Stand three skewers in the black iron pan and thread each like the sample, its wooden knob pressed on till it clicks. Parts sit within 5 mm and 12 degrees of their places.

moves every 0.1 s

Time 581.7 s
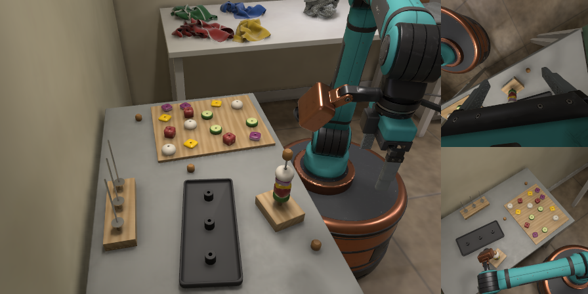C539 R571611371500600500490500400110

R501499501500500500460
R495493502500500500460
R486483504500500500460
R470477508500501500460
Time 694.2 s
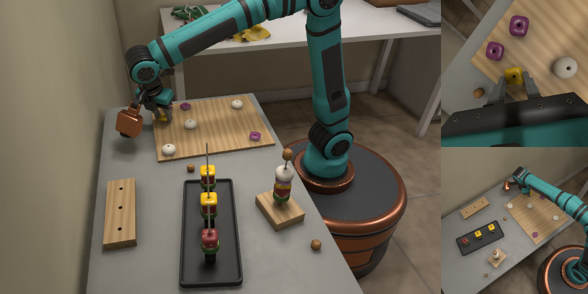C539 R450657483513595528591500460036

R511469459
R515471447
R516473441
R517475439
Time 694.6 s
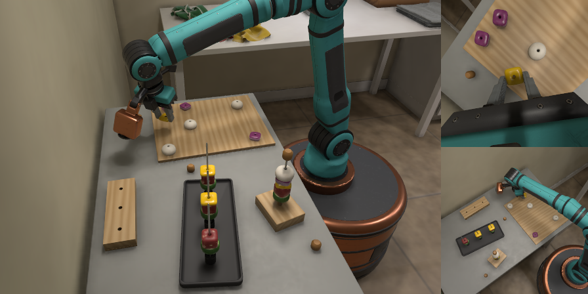C539 R454647468512595528592500460036

R517476438
R517477437500503500500
R518477437500508500500
R518477436499514500500
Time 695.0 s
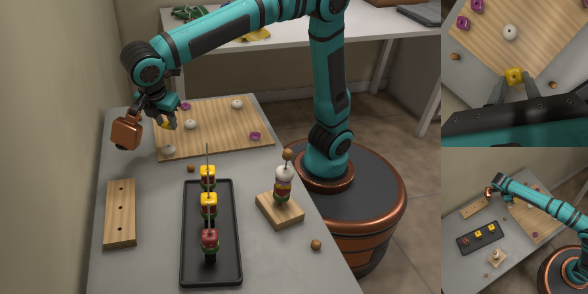C539 R459640446513595528590500457036

R519478436499518500500
R518479437499521500500
R518479439500522500500
R517480441500523499500
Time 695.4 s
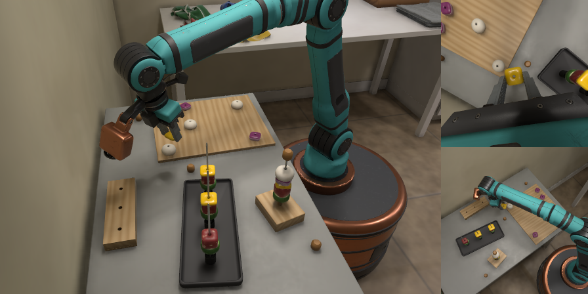C539 R465634427518595525580501440036

R517481443499523499500
R517481444499523500500
R516481445499523500500
R516481445500523500500
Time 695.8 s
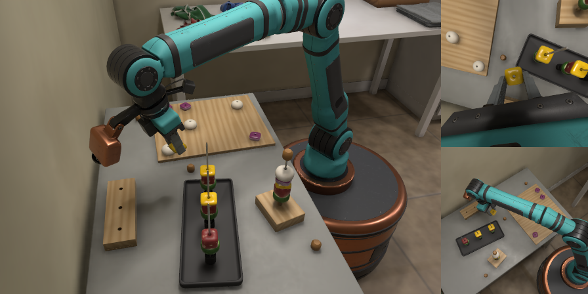C539 R471627405524595518559500419036

R515482445500524499500
R516481444500524499500
R517481442499523500500
R517480440499522500500
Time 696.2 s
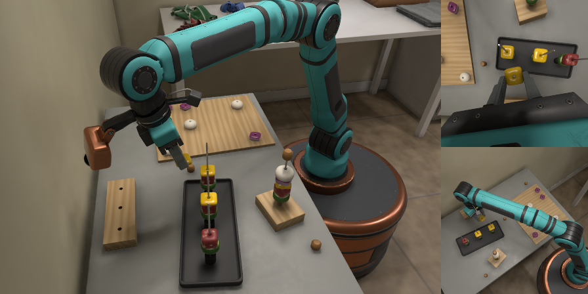C539 R476621386529595511534501406036

R517480438499522500500
R517479437500520500500
R517480438500517499500
R516481444499512499500
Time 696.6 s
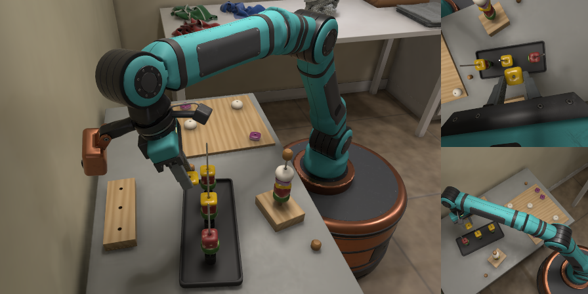C539 R481614365530595504511501401036

R513484455499507500500
R510488470
R506493484
hold
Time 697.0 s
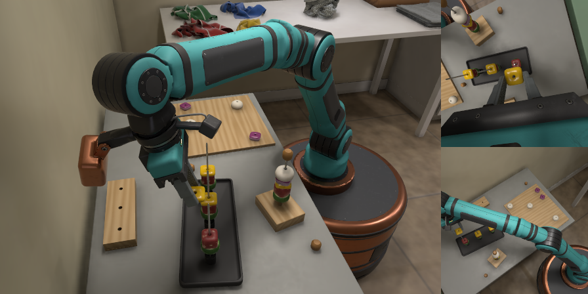C539 R485610352530595502505500400036

hold
hold
R509501501
R516504502
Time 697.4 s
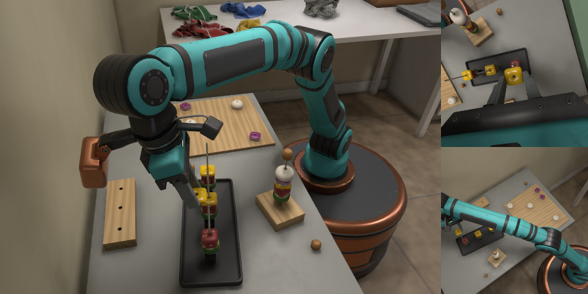C539 R486611352531595502505500400036

R519507502
R514509502
R508511502
R504514501
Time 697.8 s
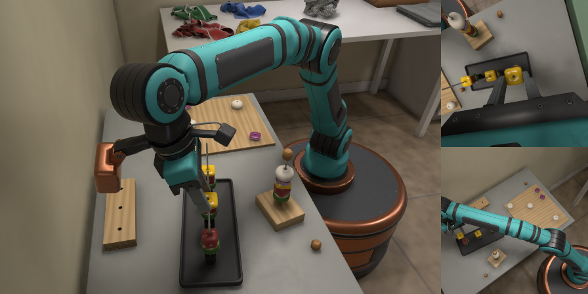C539 R490615352531595501505500400036

R502520501
R502528501
R501538501
R501544501
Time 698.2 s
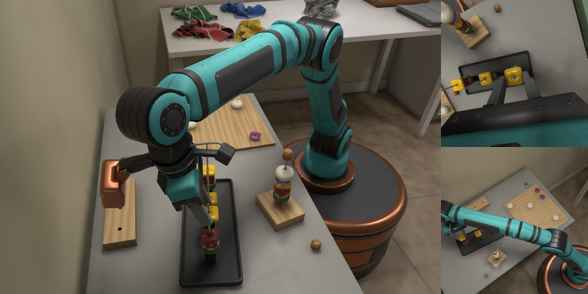C539 R490623352531595502505500400036

R501542501
R501536501
R501522501
hold
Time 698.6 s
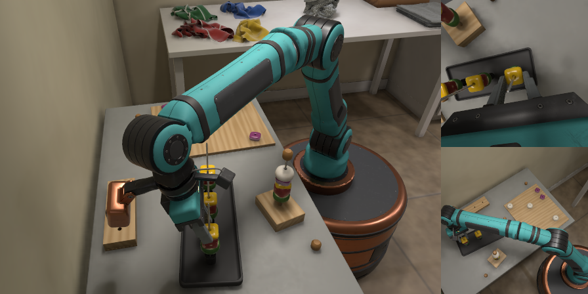C539 R490637352531595502505500400036

hold
hold
hold
R501499501500500500514
R501499501500500500513
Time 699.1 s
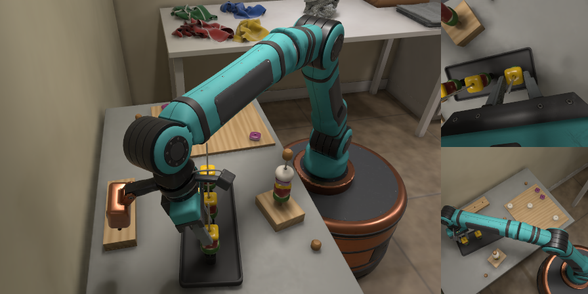C539 R490637352531595501505500400039

hold
hold
R501490501
R501475501
R502457502
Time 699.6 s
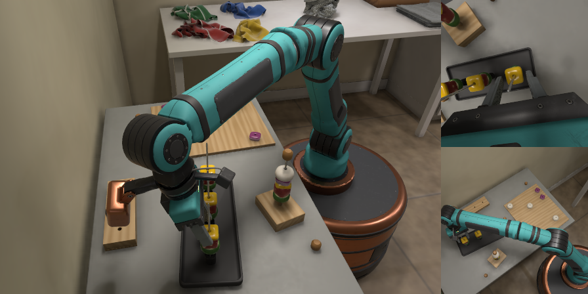C539 R490636352531595502505500400049

R502442504500501500500
R503434507500502500500
R505432512500503500500
R508437522500503499500
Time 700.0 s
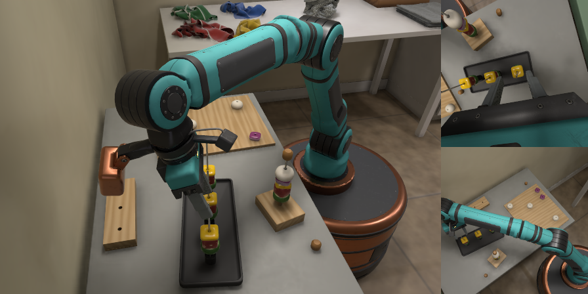C539 R491615354530595501503500400049

R512447536500504499500
R516467548500504499500
R519491557500505500500
R520512559500505500500
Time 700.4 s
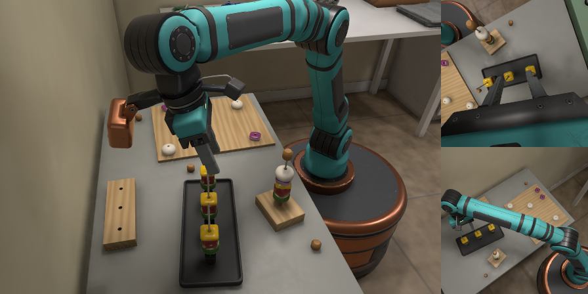C539 R495602368531595499498500400049

R519525560500505500500
R519530560500505500500
R519531559500506501500
R519531559500506501500
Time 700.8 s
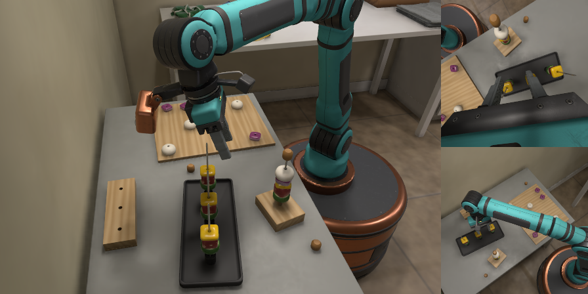C539 R501612387532595497492500400049

R519531559501506501500
R519531559501506501500
R519531560501505501500
R519531560500505500500
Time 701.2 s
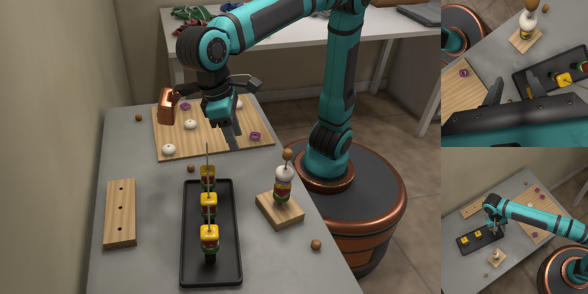C539 R507623407531595495485500401049

R519531560500505500500
R519531559500505500500
R519531559501505501500
R519531559501505501500
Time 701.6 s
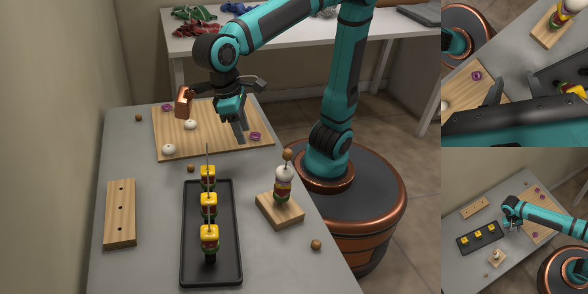C539 R513634427531595493479500402049

R519532559501504501500
R519531559500503500500
R518531558500502500500
R517527552
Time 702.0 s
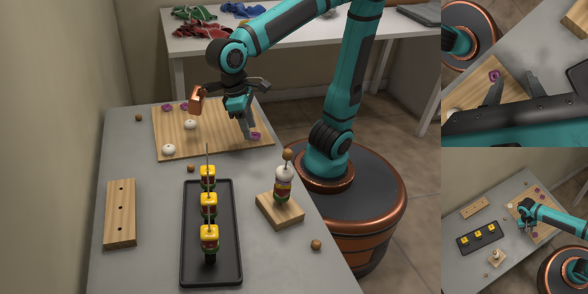C539 R519645447531595491474500403049

R514522543
R510515530501500501500
hold
hold
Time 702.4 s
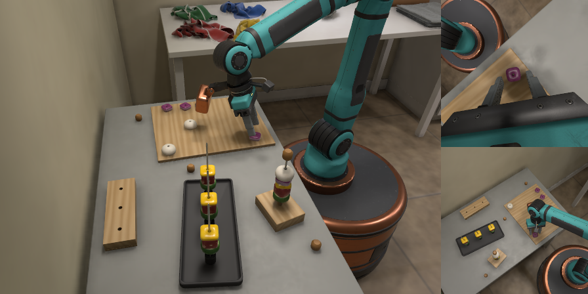C539 R522651458530595492474500403049

R501500502
hold
hold
R501507500
R501515501
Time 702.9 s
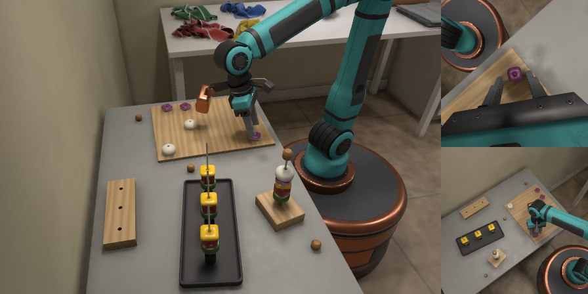C539 R522652459530595492474500403049

R501519501
R501517501
R501511501
hold
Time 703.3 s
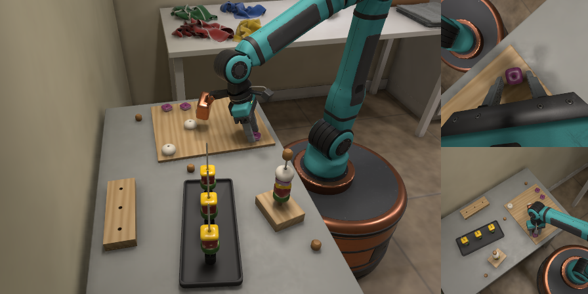C539 R522658459530595492474500403049

hold
R501499500500501500479
hold
hold
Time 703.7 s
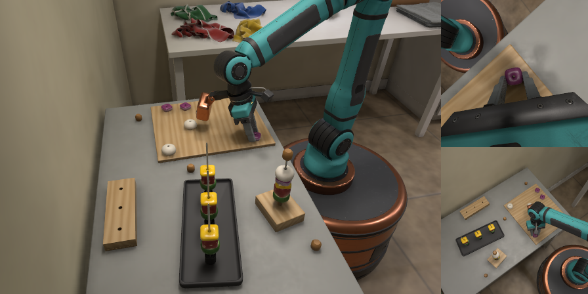C539 R522659459530595492473500404034

R501499501
R501497500
R498486496
R493473489
R486462477500498500500
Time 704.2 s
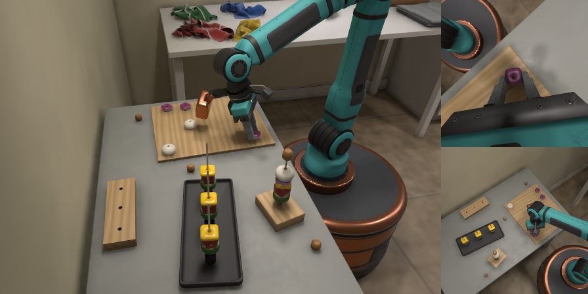C539 R522655458530595492473500404033

R479458467500496500500
R475458459500494500500
R472459456500493500500
R472460454499492500500
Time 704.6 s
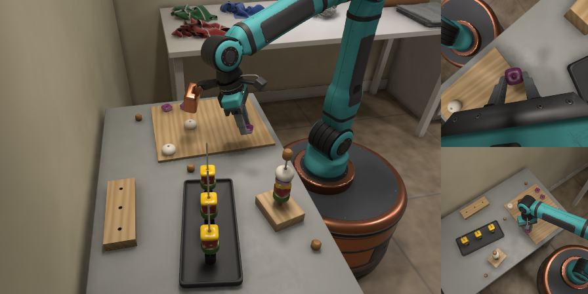C539 R514641445530595494479501402033

R471460453499491500500
R471461453499491499500
R470461453500491499500
R470462453500491500500
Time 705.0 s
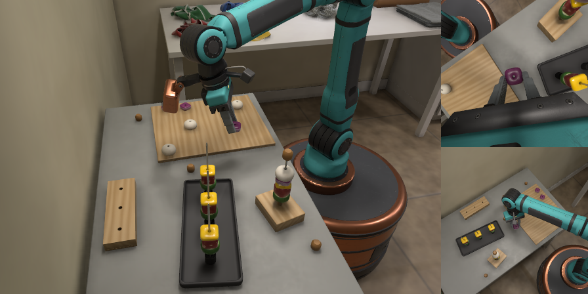C539 R503628429531595497489500401033

R470462453500491500500
R470463453499491500500
R470465452499492500500
R469468452499493500500
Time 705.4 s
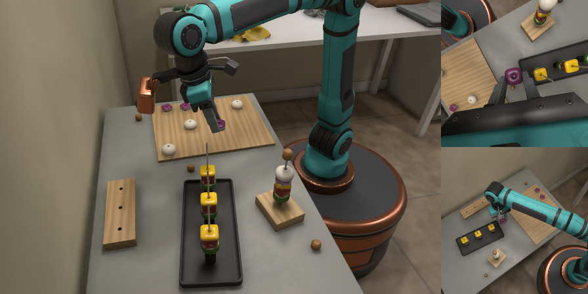C539 R493616413530595500500500400033

R471473453500495500500
R475485461500497499500
R482496470
R490502483
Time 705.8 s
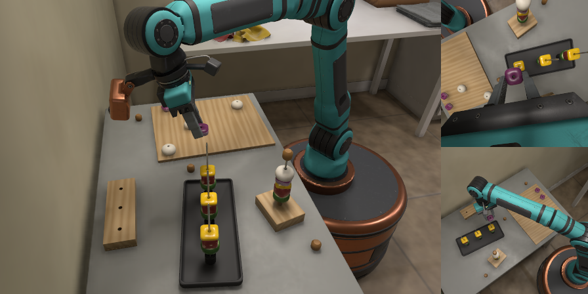C539 R484610399531595502505500400033

hold
hold
hold
R508501501
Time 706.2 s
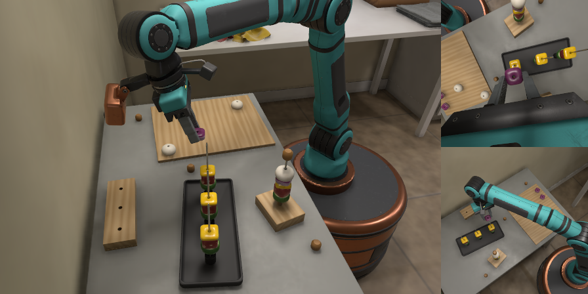C539 R483611397531595501505500400033

R514504501
R517507502
R513509502
R507510502
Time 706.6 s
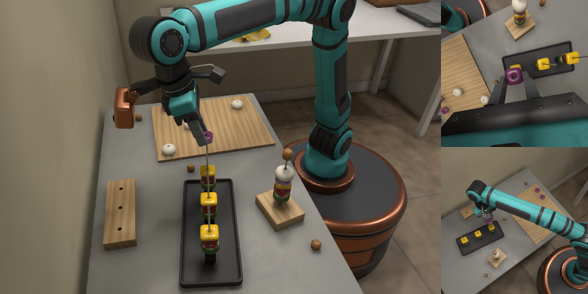C539 R487613397531595502505500400033

R503512501
R502517500
R502524501
R502533501
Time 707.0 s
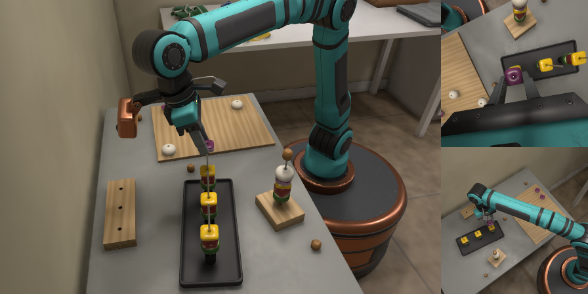C539 R488620397531595502505500400033

R501540501
R501539501
R501533501
R501520501
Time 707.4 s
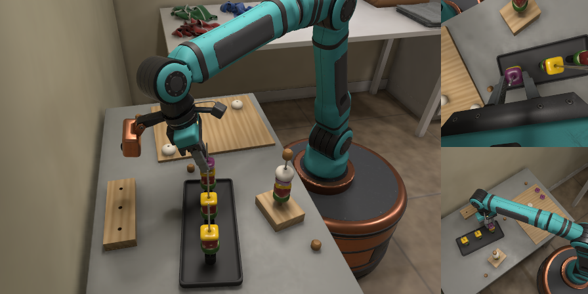C539 R488633397531595502505500400033

hold
hold
hold
hold
R501498501500500500514
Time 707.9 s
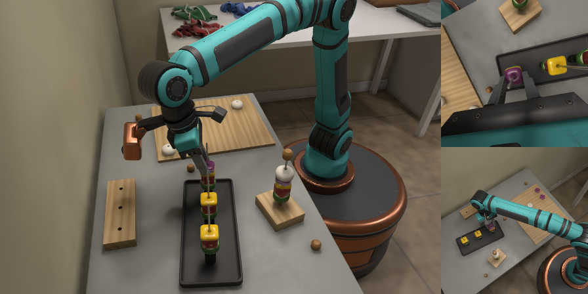C539 R488635397531595501505500400033

R501498501500500500513
hold
hold
R495493501
R486483502
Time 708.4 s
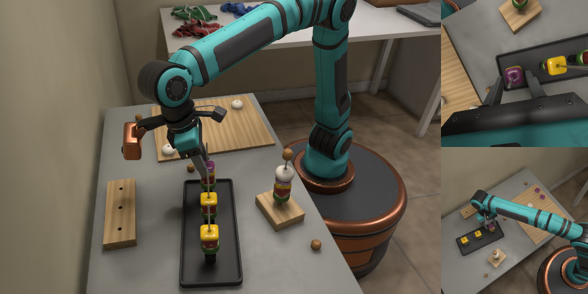C539 R488634397531595502505500400046

R478480513500499501500
R477486533500497500500
R481496551500494500500
R486504562500490500500
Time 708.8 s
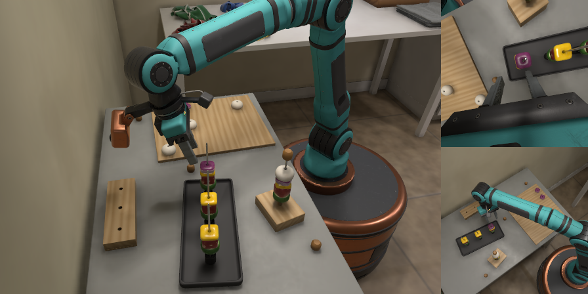C539 R480630405531595502508500400046

R489510565500488501500
R491513566500486501500
R492514567500485500505
R492514567500484500500
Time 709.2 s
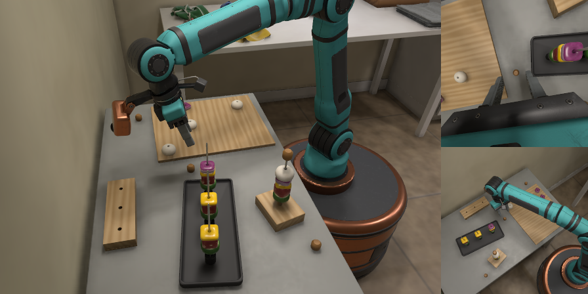C539 R476634427530595506523499403052

R492514567501483500496
R492514567501483501500
R492514567501483501500
R492514567500483501500
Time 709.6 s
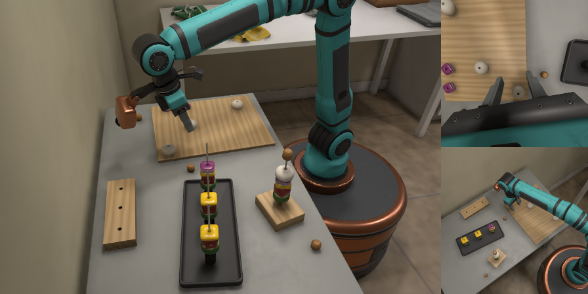C539 R473639450528595512541500409048

R492514567500483500500
R491514567500483500500
R491514567501484500500
R491514567501486501500
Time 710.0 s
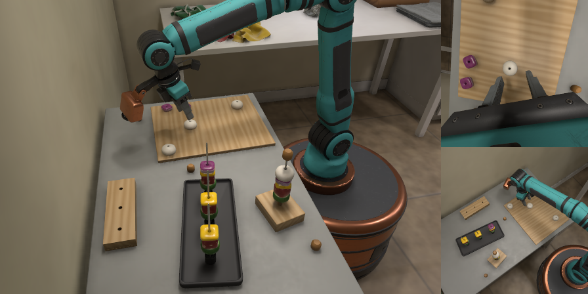C539 R470645472526595517558499418048

R492514566501488501500
R492514564501490501500
R493512557
R494510547500496500500
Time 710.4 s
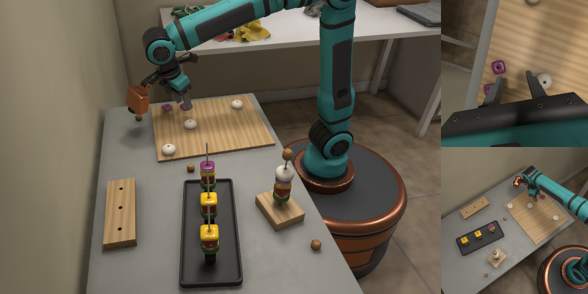C539 R466650493523595520567500426048

R497506533
R499503518
hold
hold
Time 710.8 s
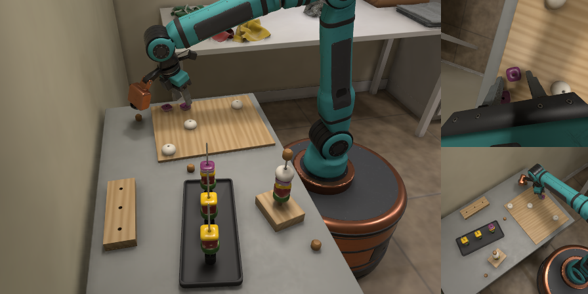C539 R465652501523595521568499427048

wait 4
R500499500
hold
hold
R501499500
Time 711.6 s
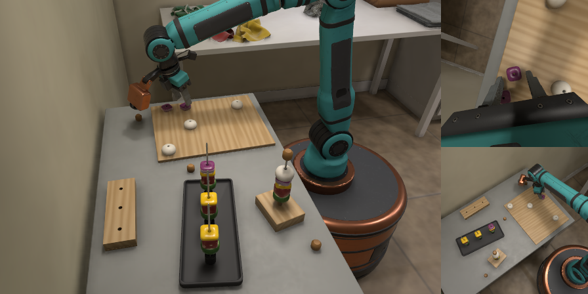C539 R465652501523595521568500427048

hold
hold
R501507501
R501514502
R501519502
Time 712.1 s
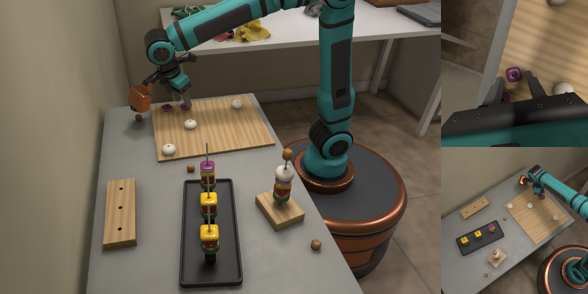C539 R465654501523595521568500427048

R501517502
R501512501
hold
hold
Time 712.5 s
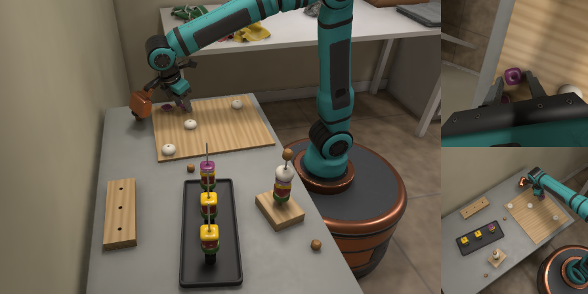C539 R465659501523595521568500427048

R501499501500500501480
hold
hold
R500499500500500500500
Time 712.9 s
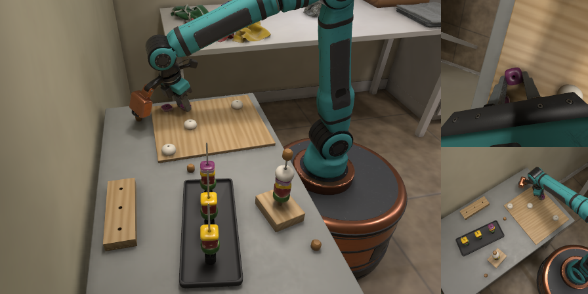C539 R465659502522595521568500427033

R501497499
R502486492500500500494
R503474482
R505465466500501500500
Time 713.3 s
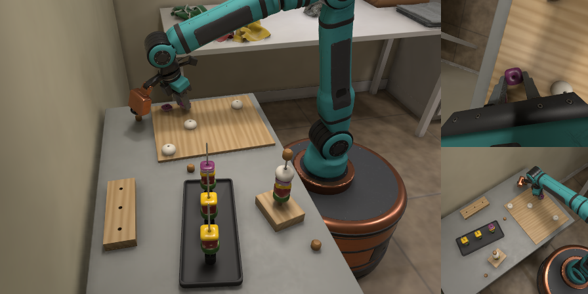C539 R466654498522595521568500427033

R508463453500503500500
R509464443500506500500
R510465439500508500500
R510466438499510499500
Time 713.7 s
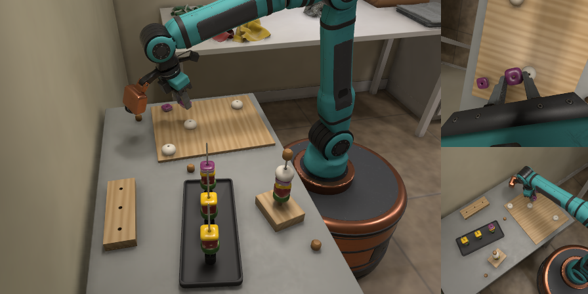C539 R468644482523595521564501424033

R511467437499511499500
R511468437499512500500
R511468436500513500500
R511468436500514500500
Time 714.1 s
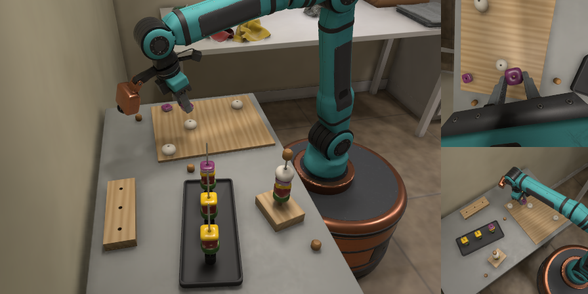C539 R472631457526595517552501415033

R510468436499514499500
R510469435499514499500
R510469435499515499500
R511469435500515500500
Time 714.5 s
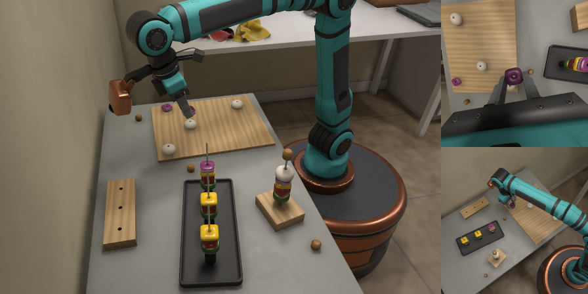C539 R475621435529595512537500407033

R511470435500515500500
R511470435499514500500
R510472435499514500500
R510473434499513500500
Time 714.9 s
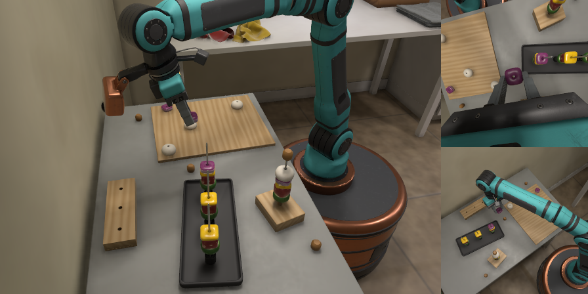C539 R478612413529595507521501402033

R510475433499512499500
R511477432499511499500
R511482432499510499500
R511490433500508500500
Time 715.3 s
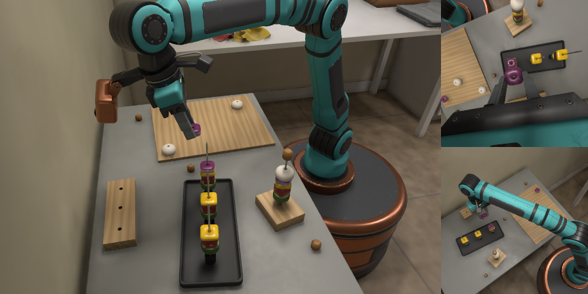C539 R481605390530595503509500400033

R510500437500506500500
R508512452
R506520470
R503517487
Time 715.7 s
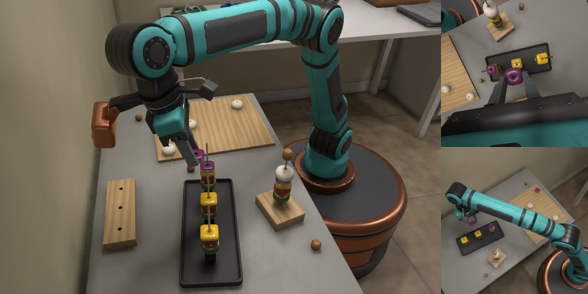C539 R484609375531595502505501400033

hold
hold
hold
hold
R509501501
